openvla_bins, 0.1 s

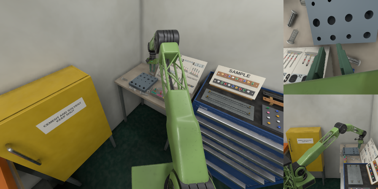R 111 -239 1193, 2 88 47, -87 -21 45, 29. Base. Head -5 44. Camera 741, 0 -72 -69

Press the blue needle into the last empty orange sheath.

128 117 144 141 137 131 72 128 128 128 128 128
